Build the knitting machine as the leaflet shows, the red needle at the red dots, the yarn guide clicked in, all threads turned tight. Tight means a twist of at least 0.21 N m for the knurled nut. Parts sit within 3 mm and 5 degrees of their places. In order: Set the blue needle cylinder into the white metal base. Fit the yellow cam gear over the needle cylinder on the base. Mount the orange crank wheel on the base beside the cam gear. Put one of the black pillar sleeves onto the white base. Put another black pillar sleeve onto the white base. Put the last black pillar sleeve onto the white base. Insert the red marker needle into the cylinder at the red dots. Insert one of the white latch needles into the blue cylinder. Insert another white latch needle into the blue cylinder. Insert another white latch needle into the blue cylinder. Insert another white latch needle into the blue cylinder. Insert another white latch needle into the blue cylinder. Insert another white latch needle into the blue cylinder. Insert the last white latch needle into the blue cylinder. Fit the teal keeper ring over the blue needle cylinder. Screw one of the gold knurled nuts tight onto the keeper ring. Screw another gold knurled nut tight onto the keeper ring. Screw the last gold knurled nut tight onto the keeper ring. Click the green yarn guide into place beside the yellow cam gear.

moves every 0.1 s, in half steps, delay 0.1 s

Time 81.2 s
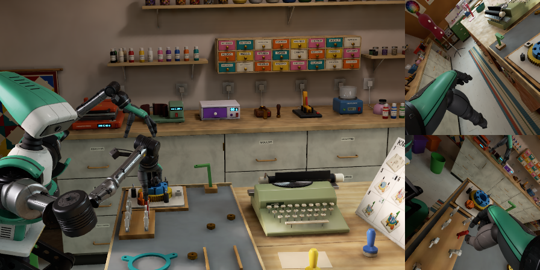C513 R450643658500600500494500600009t515529625i516564626m506543574r490540566l479539560e414622567 L432621782500600499400500494096t515512623i521394624m504394625r487393622l472396602e339620797

R500518500
R500522500
R498520500
R498512500
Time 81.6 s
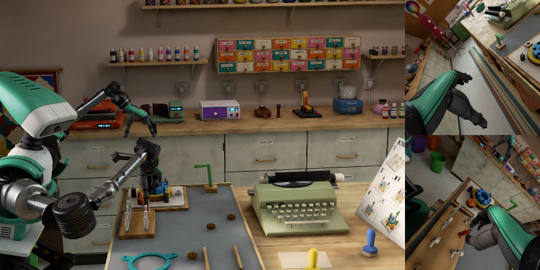C513 R450647658500600500494500600009t515529625i516564626m506543574r490540566l479539560e413623566 L432621782500600499400500494096t515512623i521394624m504394625r487393622l472396602e339620797

R500504500
hold
Rt500504500i500496500
Rt500506500i500494500
Rt500506500i500494500
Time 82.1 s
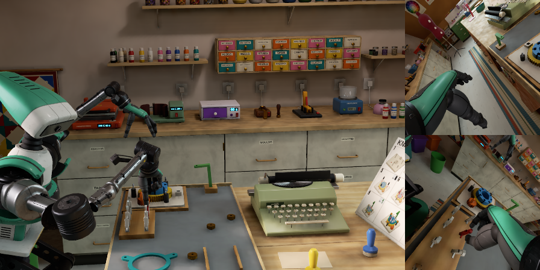C513 R450648658500600500494500600008t515530625i516563626m506543574r490540566l479539560e413624566 L432621782500600499400500494096t515512623i521394624m504394625r487393622l472396602e339620797

Rt500505500i501494500
Rt500505500i501494500
Rt500504498i501495498
Rt501509497i502490496m500500498r500500498l500500498
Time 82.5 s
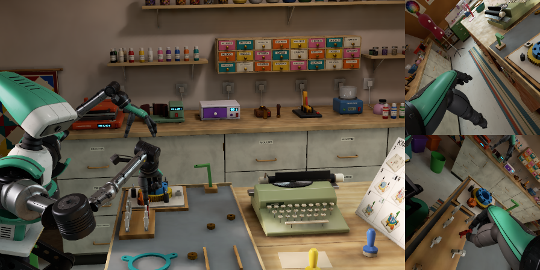C513 R450648658500600500494500600000t515535625i516558627m506543574r490540566l479539560e413624566 L432621782500600499400500494096t515512623i521394624m504394625r487393622l472396602e339620797

Rt501515494i502486493m500500497r500500497
Rt502515495m500500497r500500497l501500497
Rt502515495i502486495m500500497r500500497
Rm500500497r500500497l501501497
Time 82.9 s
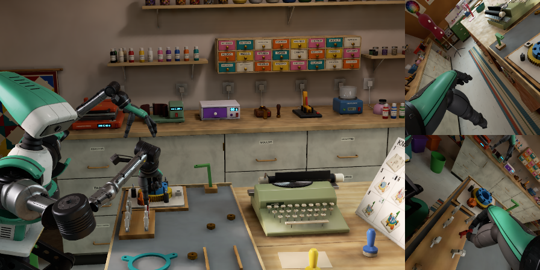C513 R450648658500600500494500600000t515536624i516556625m506543572r490540563l479539557e413624566 L432621782500600499400500494096t515512623i521394624m504394625r487393622l472396602e339620797

Rm500500497r500500497
hold
R500496498m500500497r500500497l500500498
R500480498
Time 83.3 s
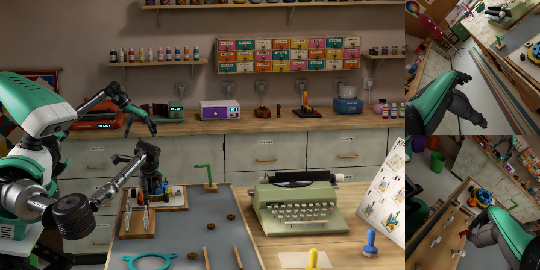C513 R450648658500600500494500600000t515536624i516556626m506543568r490540560l479540555e413624566 L432621782500600499400500494096t515512623i521394624m504394625r487393622l472396602e339620797

R500458500m500500497r500501498l500500498
R498430502
R498412502500502500500m500501497r499501499l500501499e511464515
R497408514500510500500e515454523
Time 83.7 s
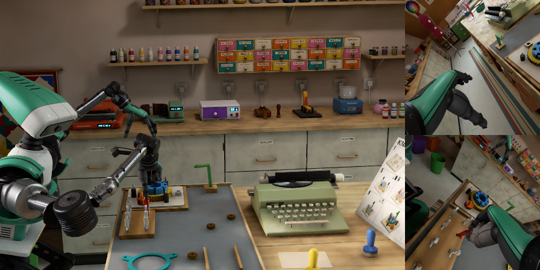C513 R450640658500600501494500600000t515536624i516556626m506544565r491541558l479540552e414621567 L432621782500600499400500494096t515512623i521394624m504394625r487393622l472396602e339620797

R497420530500520500500e515452527
R496448542500542500500r500501499l500501499
R496478548500564500500
R496498554500572500500
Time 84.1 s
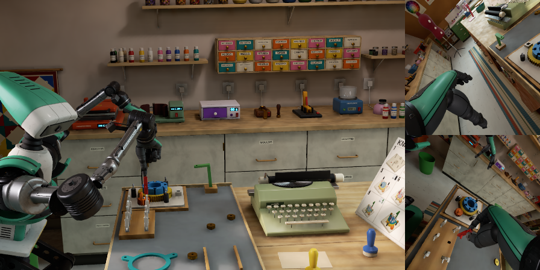C513 R450623663500600500511500599000t515536624i516556626m506545563r490541557l478541551e417612572 L432621782500600499400500494096t515512623i521394624m504394625r487393622l472396602e339620797

R495504560500574498500t503515495r500502499
R493508566500574498500
R493508566500574500500e517448561
R495508566500574500500e517444571
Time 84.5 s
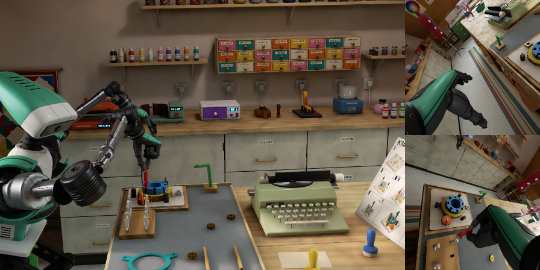C513 R449624676500600500561500580000t515536624i516556626m506545563r490543556l478542551e419604578 L432621782500600499400500494096t515512623i521394624m504394625r487393622l472396602e339620797

R495506564500574498500e514442587
R493508564500574498500e511446603
R495508564500574498500e507454612
R495506566500574498500e499460620
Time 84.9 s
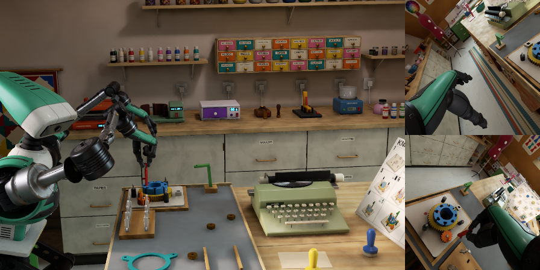C513 R448625688499600500590501543000t515536624i516556626m506545563r490543556l478542551e422592596 L432621782500600499400500494096t515512623i521394624m504394625r487393622l472396602e339620797

R493506566500574498500
R493506564500574500500e476470627
R493506564502574500500e462472626
R493506564502572498500e458490628
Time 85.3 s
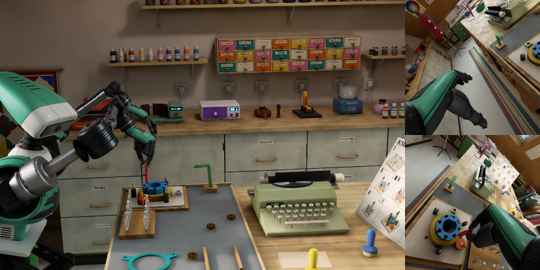C513 R446627704499600500598501482000t515536624i516556626m506545563r490543556l478542551e420584623 L432621782500600499400500494096t515512623i521394624m504394625r487393622l472396602e339620797

R495508562500566498500
R496514546500550498500
R497520526502530498500
R500512510502514498500
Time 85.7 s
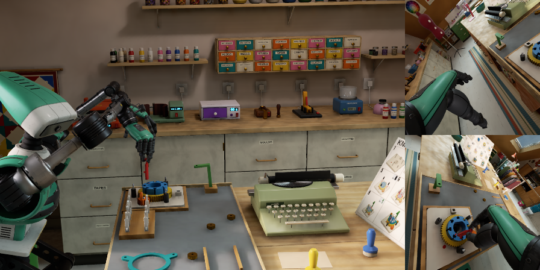C513 R445629716499600500582501442000t515536624i516556626m506545563r490543556l478542551e411586648 L432621782500600499400500494096t515512623i521394624m504394625r487393622l472396602e339620797

hold
hold
hold
R500500500500498500500
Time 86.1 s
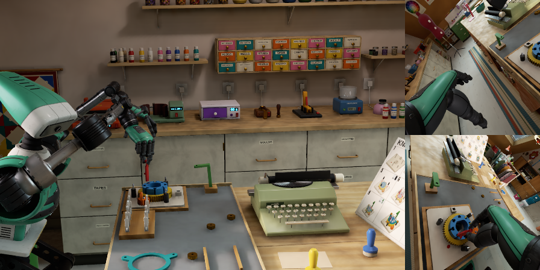C513 R445631718500600501575501434000t515536624i516556626m506545563r490543556l478542551e410587650 L432621782500600499400500494096t515512623i521394624m504394625r487393622l472396602e339620797

R500502500
R500506500498498498500
R500508500
R500510500
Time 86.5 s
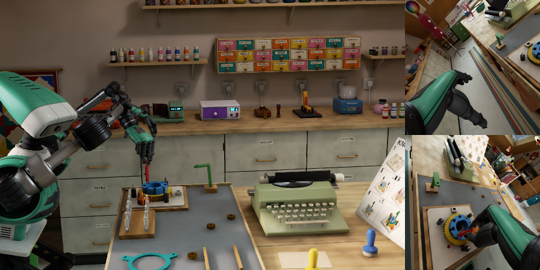C513 R445631718500600501576500435000t515536624i516556626m506545563r490543556l478542551e411587650 L432621782500600499400500494096t515512623i521394624m504394625r487393622l472396602e339620797

R500510500
R500510500
R500510500
R498512500
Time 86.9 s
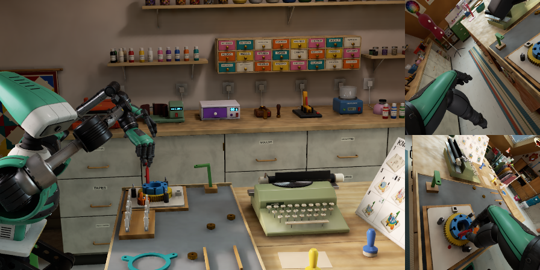C513 R445634718501600500576499435000t515536624i516556626m506545563r490543556l478542551e411588651 L432621782500600499400500494096t515512623i521394624m504394625r487393622l472396602e339620797

R498512498
R500510498
R500510500
R500510500
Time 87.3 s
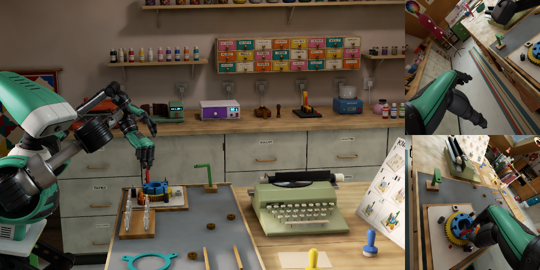C513 R445636718501600500576499435000t515536624i516556626m506545563r490543556l478542551e412589650 L432621782500600499400500494096t515512623i521394624m504394625r487393622l472396602e339620797

R500510500
R500510500
R500512500
R500512500
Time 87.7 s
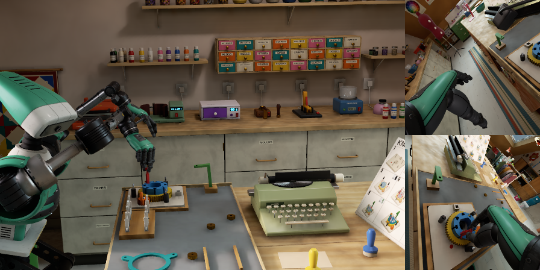C513 R445639718501600500576499435000t515536624i516556626m506545563r490543556l478542551e413590650 L432621782500600499400500494096t515512623i521394624m504394625r487393622l472396602e339620797

R500510500
R500510498
R500510498
R500510500
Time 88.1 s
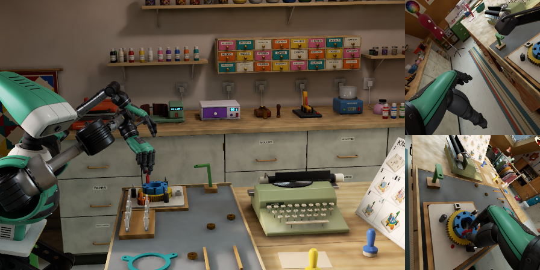C513 R445642718501600500576499435000t516536624i516556626m506545563r490543556l478542551e413591650 L432621782500600499400500494096t515512623i521394624m504394625r487393622l472396602e339620797

R498510500
R498510500
R500506500
hold
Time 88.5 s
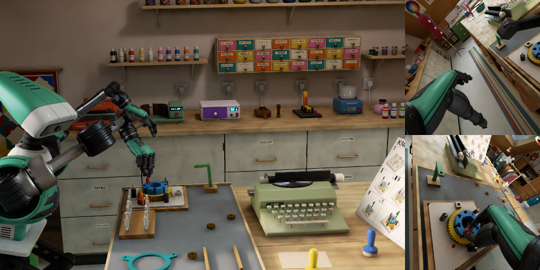C513 R445644718501600500576499435000t516536624i516556626m506545563r490543556l478542551e414592650 L432621782500600499400500494096t515512623i521394624m504394625r487393622l472396602e339620797

hold
R500500500t501508498i501493498
Rt500499500i500499500
Ri500501500
Rt500498500i500501500
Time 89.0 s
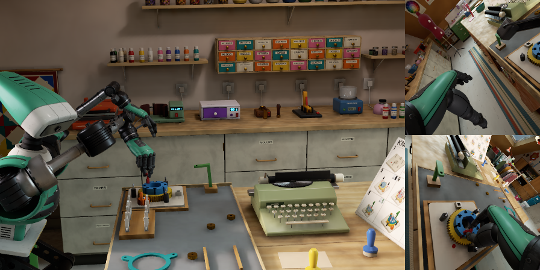C513 R445644718501600500576499435000t516536624i516557626m506545563r490543556l478542551e414592650 L432621782500600499400500494096t515512623i521394624m504394625r487393622l472396602e339620797

Rt500498500i500502500
R500494500t500498500i499503500
R500476500t500495500i499507500m500500502r500498504l500499503e492486500
R498456496500496500500t500497500m500499507e490476494
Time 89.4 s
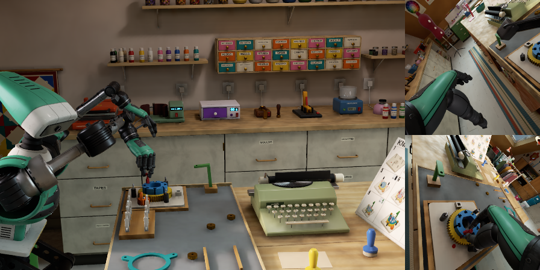C513 R445644718501600500576499435004t515533625i516558626m506545563r490543556l478542551e414592650 L432621782500600499400500494096t515512623i521394624m504394625r487393622l472396602e339620797

R499454484500478500500i500503500m500500505r500498507l501498506e504470464
R501466468500456500500m500500503r500500504l500499503e519468431
R506484454500438502500i500500499m500500502r500500503l500500503e531474399
R506500446500428502500m500500502r500500502l500500502e533486381
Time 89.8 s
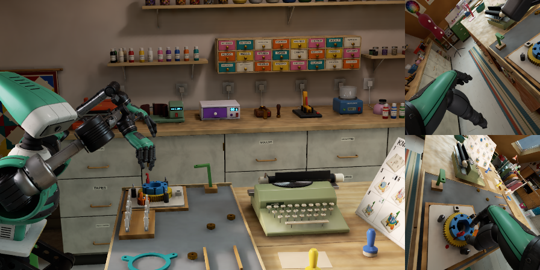C513 R445636716501600500583499444010t515530625i515565626m506544568r490541562l478540556e414586643 L432621782500600499400500494096t515512623i521394624m504394625r487393622l472396602e339620797

R504506444500424502500m500500502e530498373
R502508444500422502500m500500502r500500502e524512373
R502508444500422502500m500500502l501500501e516524371
R504510444500422502500m500500502r500499501e510538374
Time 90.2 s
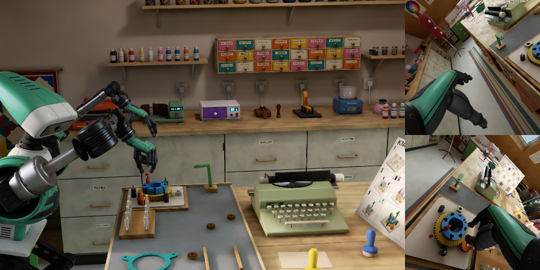C513 R446636703501600501600499502010t515529625i515565625m506544571r490541565l478540558e421585616 L432621782500600499400500494096t515512623i521394624m504394625r487393622l472396602e339620797

R504508444500422502500m500500502r500499501e501546382
R504508444500422500500m500500502l500499501e493550392
R504508444498420500500
R504508446498420502500
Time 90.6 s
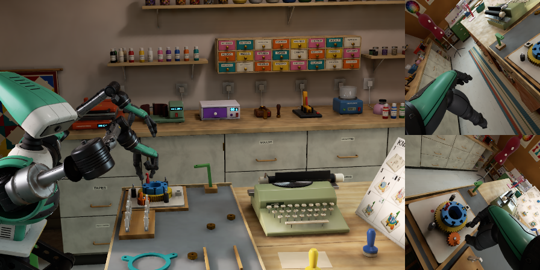C513 R447637693500600501586499551010t515529625i515565625m506544573r490540566l479540559e421595591 L432621782500600499400500494096t515512623i521394624m504394625r487393622l472396602e339620797

R504508446500422502500
R506508444500422502500
R506506444500420500500
R504508448500424500500e495538480
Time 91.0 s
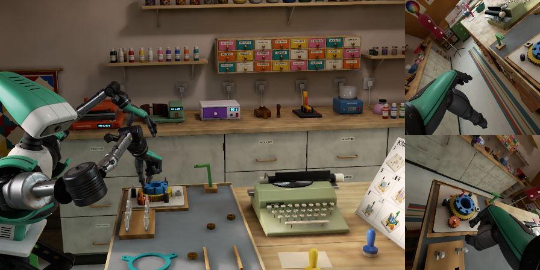C513 R449640679500600500537500593010t515529625i515565625m506544574r490540566l479539560e419607576 L432621782500600499400500494096t515512623i521394624m504394625r487393622l472396602e339620797

R504514462500442500500
R503518476500464500500
R500514490500482500500
hold
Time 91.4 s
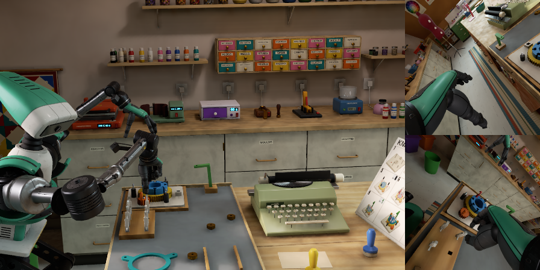C513 R450643671500600501496499600010t515529625i515565625m506544574r490540566l479539560e418614573 L432621782500600499400500494096t515512623i521394624m504394625r487393622l472396602e339620797

hold
hold
R500510500
R498518500
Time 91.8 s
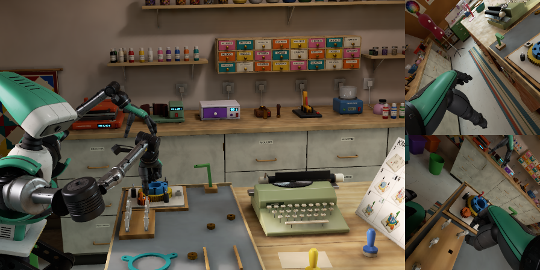C513 R450643670501600501493499600010t515529625i515565625m506544574r490540566l479539560e418615573 L432621782500600499400500494096t515512623i521394624m504394625r487393622l472396602e339620797

R498522500
R500520500
R500512500
hold
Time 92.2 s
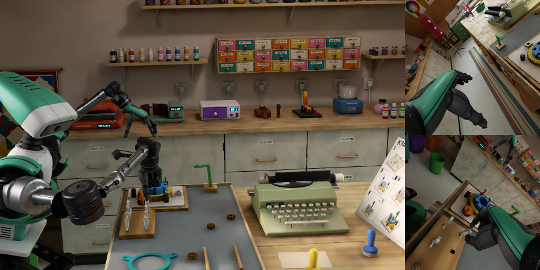C513 R450648670500600501493499600010t515529625i515565625m506544574r490540566l479539560e418617573 L432621782500600499400500494096t515512623i521394624m504394625r487393622l472396602e339620797

hold
Rt500503500i500499500
Rt500506500i500496500
hold
Rt500505500i500496500
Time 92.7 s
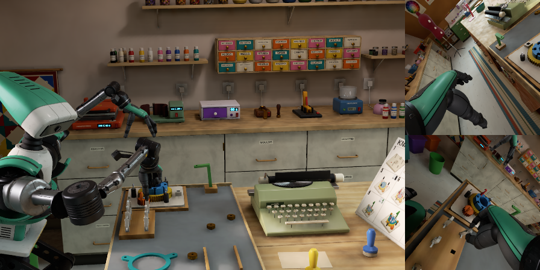C513 R450648670500600501493499600006t515532625i515564625m506544574r490540566l479539560e418617573 L432621782500600499400500494096t515512623i521394624m504394625r487393622l472396602e339620797

Rt500505500i500496500
Rt500505500i501496500
Rt500501499i500499500
Rt500506497i501494498m500500499r500500499l500500499
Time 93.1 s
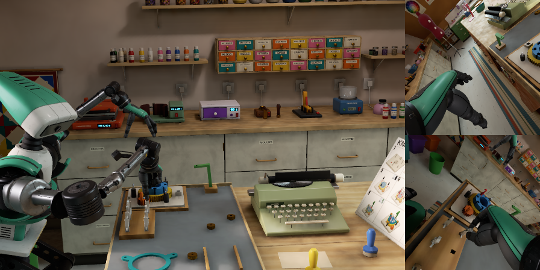C513 R450648670500600501493499600000t515537625i516560626m506544574r490540566l479539560e418617573 L432621782500600499400500494096t515512623i521394624m504394625r487393622l472396602e339620797

Rt501511496i502489496m500500497r500500497l501500497
Rt501514495i502487495
Rm500500497r500500497l501501497
Rm500500497r500500497l501500497
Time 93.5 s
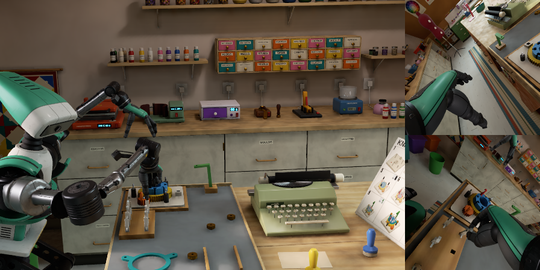C513 R450648670500600501493499600000t515538624i516558625m506544572r490540564l479539557e418617573 L432621782500600499400500494096t515512623i521394624m504394625r487393622l472396602e339620797

Rm500500497r500500497l500500498
Rm500500497r500500497l500500498
hold
R500496500m500500497r500501497l500501498
R500480500
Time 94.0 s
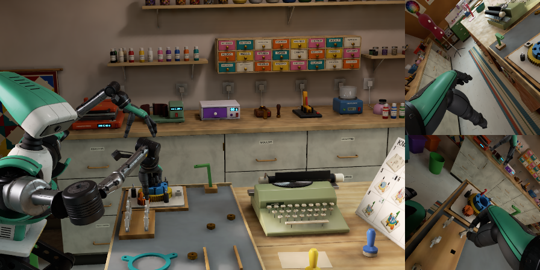C513 R450648670500600501493499600000t515538624i516558625m507544567r491540559l479539554e418617573 L432621782500600499400500494096t515512623i521394624m504394625r487393622l472396602e339620797

R500460502t502513496m500500497l500501498
R501444518m500500497r499501499l500501499e511470523
R504438540498500500500e520464541
R509450570e529466563
